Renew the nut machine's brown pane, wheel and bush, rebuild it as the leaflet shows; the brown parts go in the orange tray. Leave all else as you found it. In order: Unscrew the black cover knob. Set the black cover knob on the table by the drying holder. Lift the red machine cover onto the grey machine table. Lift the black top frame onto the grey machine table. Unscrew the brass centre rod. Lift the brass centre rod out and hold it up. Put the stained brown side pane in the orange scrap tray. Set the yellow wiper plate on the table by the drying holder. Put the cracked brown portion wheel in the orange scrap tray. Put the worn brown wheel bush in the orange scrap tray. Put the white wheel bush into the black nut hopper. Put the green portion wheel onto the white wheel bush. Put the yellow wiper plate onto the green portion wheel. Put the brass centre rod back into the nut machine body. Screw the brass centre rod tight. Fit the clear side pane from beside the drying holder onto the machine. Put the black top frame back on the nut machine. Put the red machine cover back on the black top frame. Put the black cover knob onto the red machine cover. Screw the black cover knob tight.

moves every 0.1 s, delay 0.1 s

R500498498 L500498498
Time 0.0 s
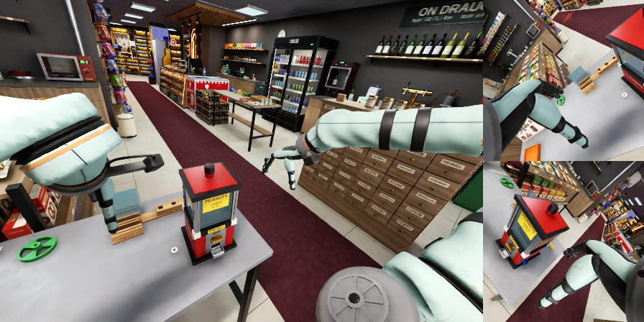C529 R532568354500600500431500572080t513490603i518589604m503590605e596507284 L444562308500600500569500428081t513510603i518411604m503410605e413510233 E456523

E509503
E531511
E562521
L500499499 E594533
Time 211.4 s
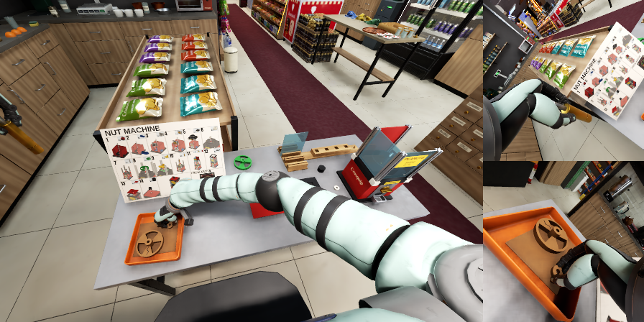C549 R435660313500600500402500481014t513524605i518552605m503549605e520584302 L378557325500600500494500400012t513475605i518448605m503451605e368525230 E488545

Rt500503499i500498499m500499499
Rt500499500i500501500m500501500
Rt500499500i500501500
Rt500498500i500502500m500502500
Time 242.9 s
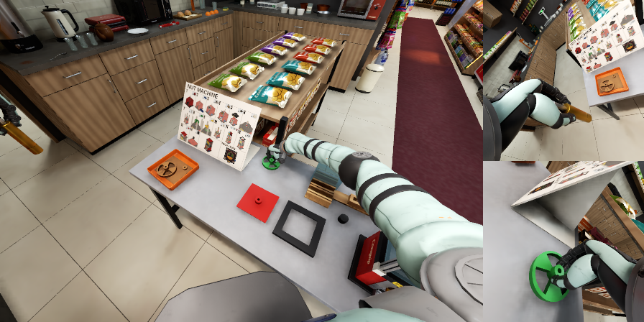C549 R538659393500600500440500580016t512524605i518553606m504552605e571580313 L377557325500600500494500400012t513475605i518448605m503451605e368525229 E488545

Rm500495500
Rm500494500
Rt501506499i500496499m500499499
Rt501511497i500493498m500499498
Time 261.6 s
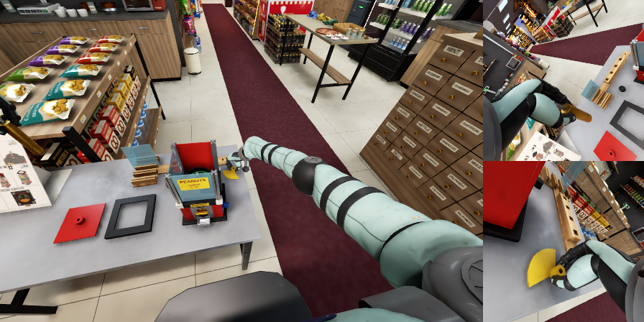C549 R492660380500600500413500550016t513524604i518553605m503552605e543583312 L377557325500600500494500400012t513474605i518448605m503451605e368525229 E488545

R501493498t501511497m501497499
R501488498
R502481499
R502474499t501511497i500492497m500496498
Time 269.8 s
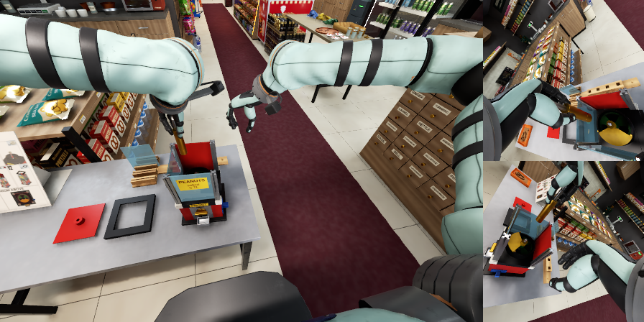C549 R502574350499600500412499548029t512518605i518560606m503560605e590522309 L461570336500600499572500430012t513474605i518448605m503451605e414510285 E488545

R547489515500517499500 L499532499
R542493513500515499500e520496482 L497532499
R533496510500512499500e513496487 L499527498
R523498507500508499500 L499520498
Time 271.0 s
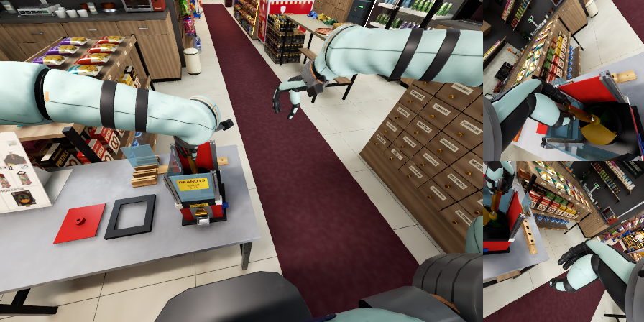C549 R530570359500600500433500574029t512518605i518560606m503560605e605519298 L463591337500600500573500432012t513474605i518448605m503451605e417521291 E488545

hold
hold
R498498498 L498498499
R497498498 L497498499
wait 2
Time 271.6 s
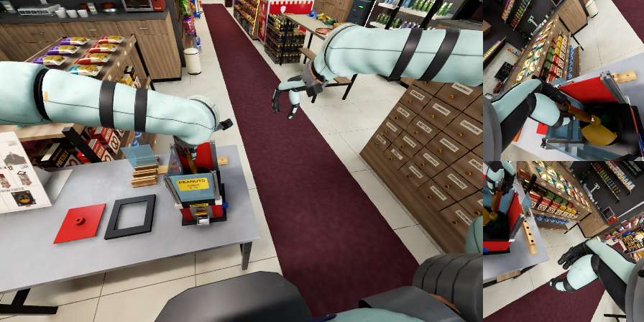C549 R529570359500600500433500574029t512518605i518560606m503560605e604519298 L463591337500600500573500432012t513474605i518448605m503451605e416521291 E488545

hold
L500499498
L500501499
L500502499500500499500
L499502499
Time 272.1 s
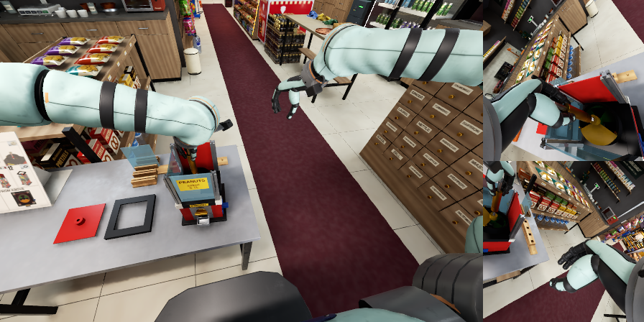C549 R529570359500600500433500574029t512518605i518560606m503560605e604519298 L463592337500600500573500432012t513474605i518448605m503451605e417522291 E488545

L499501498
L499501498
R499498498
L499500499
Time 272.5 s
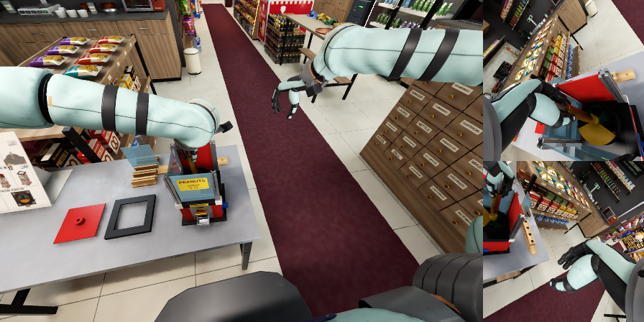C549 R529570359500600500433500574029t512518605i518560606m503560605e604519298 L463594337501600500573499432012t513474605i518448605m503451605e416523291 E488545

L499502499
L499503498
L499502498
hold
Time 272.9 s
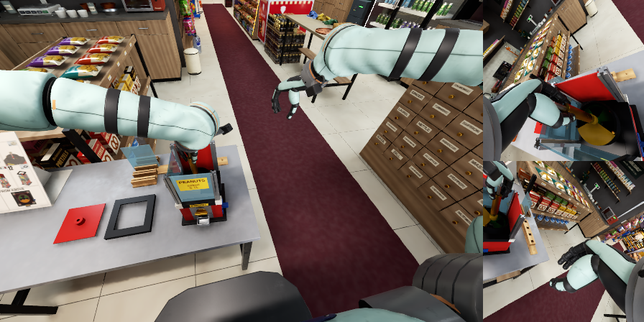C549 R529570359500600500433500574029t512518605i518560606m503560605e604519298 L463595337501600500573499432012t513474605i518448605m503451605e416524292 E488545

L499497498
hold
hold
hold
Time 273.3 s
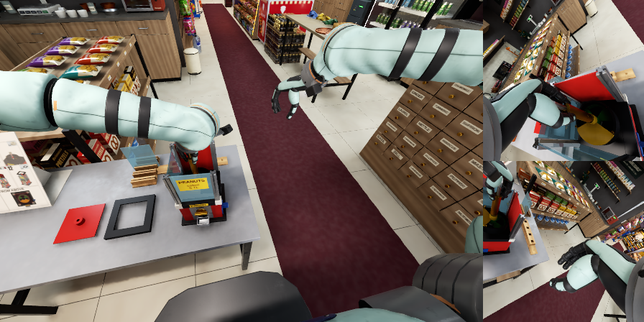C549 R529570359500600500433500574029t512518605i518560606m503560605e604519298 L463595337501600500573499432012t513474605i518448605m503451605e416524292 E488545

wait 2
L498498499500525500500
L498498499500549500500
L497498498500556499500
L497498499500557499500
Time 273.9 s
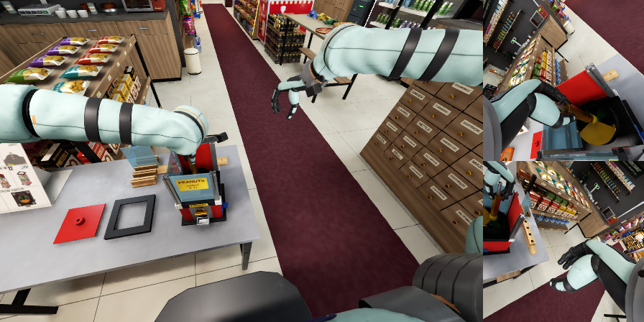C549 R529570359500600500433500574029t512518605i518560606m503560605e604519298 L463595337500600499544499410012t513474605i518448605m503451605e406529289 E488545

L498498499501558499500
L498498499501558499500
L498498499500556499500
L498498499500553499500t499487496
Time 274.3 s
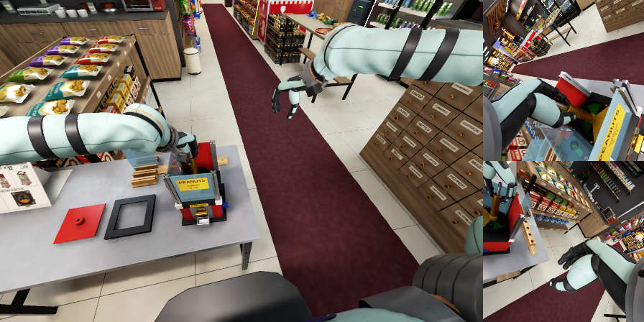C549 R529570359500600500433500574029t512518605i518560606m503560605e604519298 L463595337499600499459498409012t515473604i518447606m503451605e390540279 E488545

L498498500501553499500
L498498500500556499500
L499498500499558499500
L499498500499558498500
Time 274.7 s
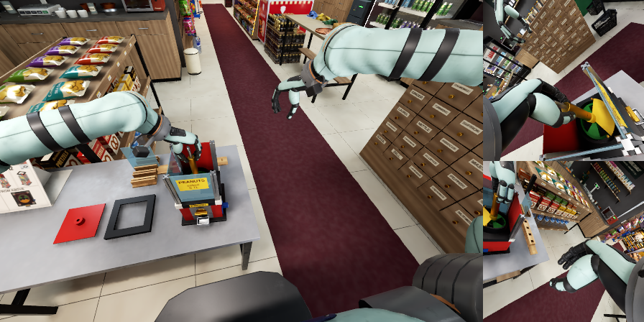C549 R529570359500600500433500574029t512518605i518560606m503560605e604519298 L462595338498600500405498468012t515472604i518446606m503451605e390547280 E488545

L499498499500558499500
L500498499500556499500
L499498499500538500500
L499498499500515500500
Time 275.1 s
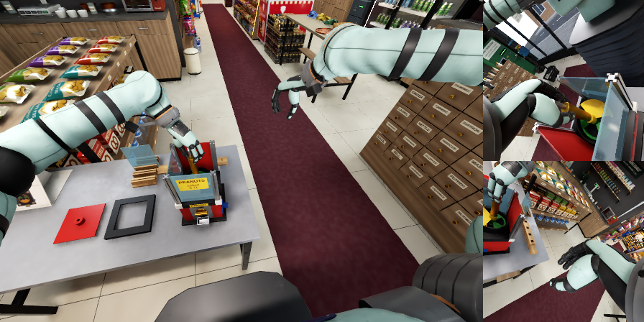C549 R529570359500600500433500574029t512518605i518560606m503560605e604519298 L463596338500600500415500552012t514472604i518446606m503450605e407552291 E488545

hold
Lt499489496m500504499
Lt499490497i499513496m500503499
L499498498t500496499i500506499m500501500
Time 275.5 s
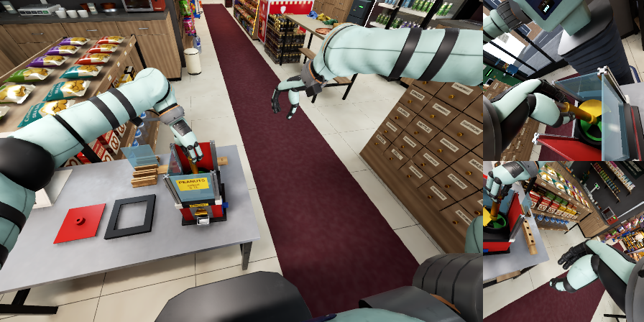C549 R529570359500600500433500574029t512518605i518560606m503560605e604519298 L463596338500600500422501563012t514472604i518446606m503450605e410552292 E488545

L499499496501498501500t501500500i500499500m500499500
L499499496501495500500t501501500
L499499497500492500500t501501500i500498500m500498500
L499499497500479501500t501502500i500497500m500497500
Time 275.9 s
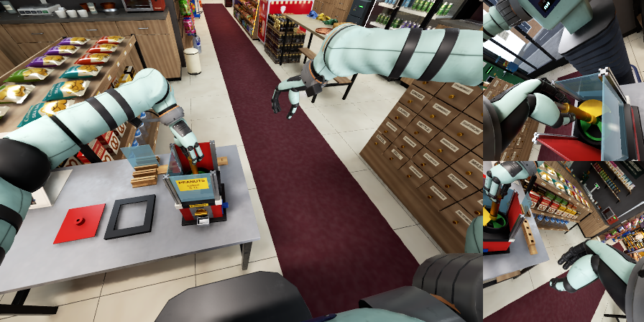C549 R529570359500600500433500574029t512518605i518560606m503560605e604519298 L463596337500600501420499560015t513474605i518445606m503449605e408552291 E488545

L500498498501463503500t500504500i500495500m500494500e473496486
L500498498501455504500t500505500i500497500m501492500
L500498499501454504500t499504500m501495500
L500498500500454504500i500501500
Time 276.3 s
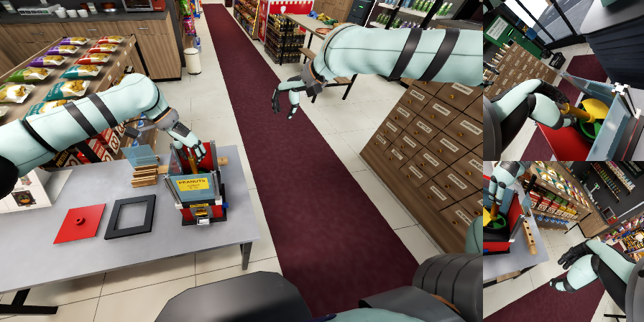C549 R529570359500600500433500574029t512518605i518560606m503560605e604519298 L463596337495600500401495516023t514478605i518440606m503443605e399550286 E488545

L500498500500454504500
L501498500499454503500
L501498499498454503500
L500498499499453502500
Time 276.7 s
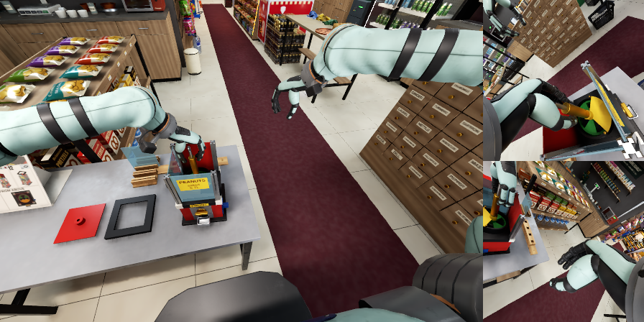C549 R529570359500600500433500574029t512518605i518560606m503560605e604519298 L463596338490599494415488448026t513480605i518441606m504441606e393541282 E488545

L499498500500451500500
L499498499500449499500
L499498499500449500500
L499498499500449500500
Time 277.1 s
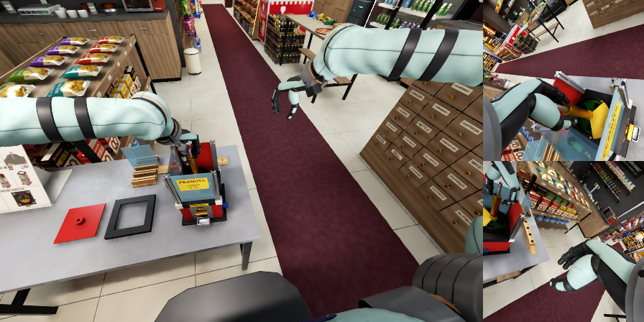C549 R529570359500600500433500574029t512518605i518560606m503560605e604519298 L463596338496599486473486405026t513480605i518441606m504441606e397530283 E488545

L499498499500449501500e535475513
L499498498500448501500
L498498498500448501500
L498499497500449501500
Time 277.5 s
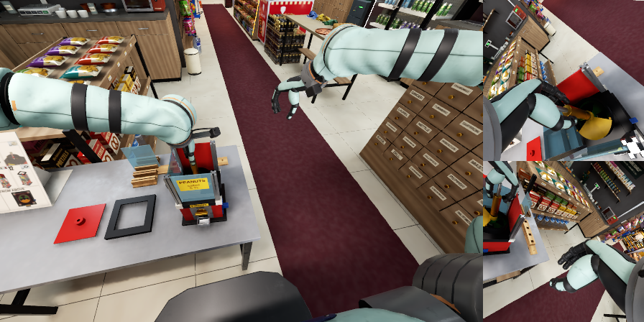C549 R529570359500600500433500574029t512518605i518560606m503560605e604519298 L463596338507599488548486413026t513480605i518441606m504441606e410520288 E488545

L499499497500451501500
L500498498500467501500
L500498498499487500500
L499498498499497500500
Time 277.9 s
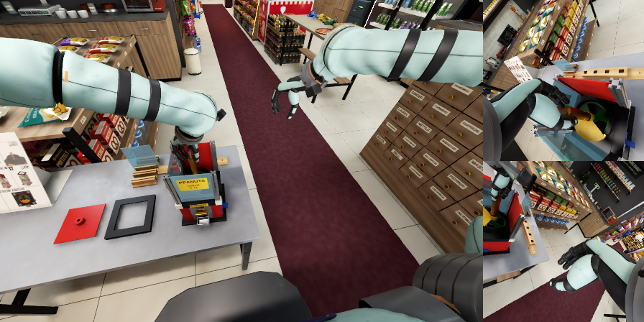C549 R529570359500600500433500574029t512518605i518560606m503560605e604519298 L462596338513599495591487462026t513480605i518441606m504441606e425514291 E488545

hold
Lt500497500i499504500m500502500
Lt500494500i499508500m500506500
Lt500494500
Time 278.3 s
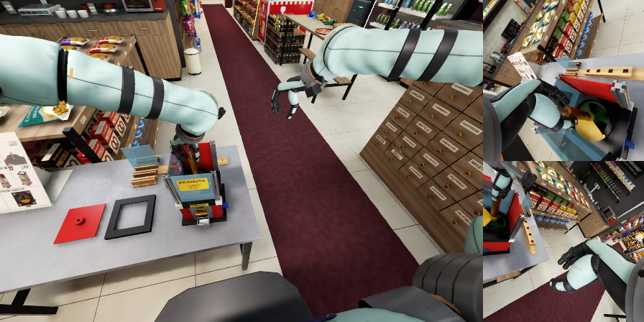C549 R529570359500600500433500574029t512518605i518560606m503560605e604519298 L463596338513599495592486464025t513480605i518442606m504442605e426514291 E488545

Lt500500499i500508499m500506499
Li500508499m500506499
Li500503499m500505500
Lm500504500
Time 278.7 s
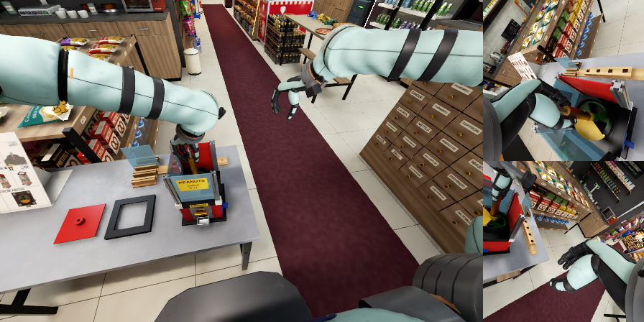C549 R529570359500600500433500574029t512518605i518560606m503560605e604519298 L462596338512599495592487464017t513479605i518450606m504449605e426514291 E488545

Lt500499500m500504500
Lt500499500
Lt500495499i500505498m500501499
Lt501490498i500508497m500502498
Lt501486497i499511497m500504498
L500498498500502500500i499510497m500504498
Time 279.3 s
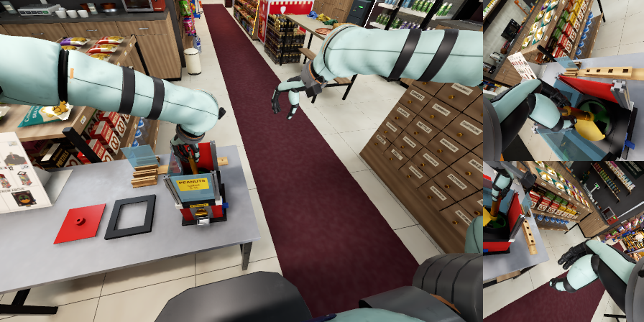C549 R529570359500600500433500574029t512518605i518560606m503560605e604519298 L463596338513599495592486464014t513478604i518451605m504452605e426514291 E488545

L500499499500519500500t501487497i499511496m500505498
L500499499500542499500
L500499499500554499500
L500499499500557499500
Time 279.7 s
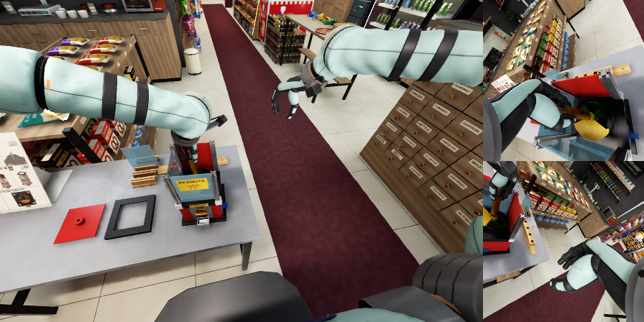C549 R529570359500600500433500574029t512518605i518560606m503560605e604519298 L463596338510599490570486430013t513477604i517451606m503453605e419516290 E488545

L501499498500557499500
L501499497500557500500
L500499497500557500500
L500499497500557499500
